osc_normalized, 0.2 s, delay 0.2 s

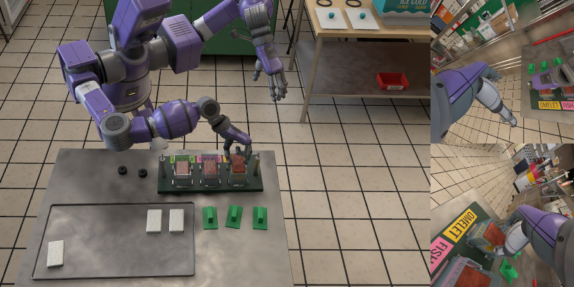R 563 170 910, 33 -16 -93, 45 89 0, 25, tips 15 18 124, 15 72 125, 6 44 69, -10 41 61. L 500 294 1132, 0 0 -100, -100 0 0, 96, tips 15 12 123, 21 -106 124, 4 -106 125, -13 -107 122. Base. Camera 1419 -445 2019, -61 37 -70, 50 87 3

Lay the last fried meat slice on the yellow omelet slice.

[0.003, 0.000, -0.044, 0.000, 0.000, 0.000, 0.54, -0.002, -0.015, 0.002, -0.002, 0.015, 0.003, 0.000, 0.000, 0.000, 0.000, 0.000, 0.000, 0.000, 0.000, 0.000, 0.000, 0.000, 0.000, -1.00, 0.000, 0.000, 0.000, 0.000, 0.000, 0.000, 0.000, 0.000, 0.000, 0.000, 0.000, 0.000, 0.000, 0.000, 0.000]
